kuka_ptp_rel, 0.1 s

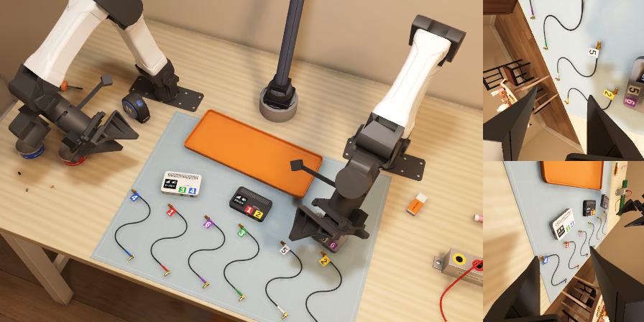R joints -19 16 103 82 42 -32, 311 -270 112, 2 78 -62, -7 62 78, 75. L joints 12 -15 133 20 87 66, 389 180 106, 65 -19 -74, -56 54 -63, 75. Camera 889 215 1070, -53 -19 -82, -35 94 1

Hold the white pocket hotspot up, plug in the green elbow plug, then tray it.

R: PTP_REL {A1 2.65, A2 -0.77, A3 0.00, A4 -0.68, A5 1.40, A6 -3.97}
L: PTP_REL {A1 1.76, A2 4.34, A3 -4.59, A4 2.81, A5 1.53, A6 2.93}
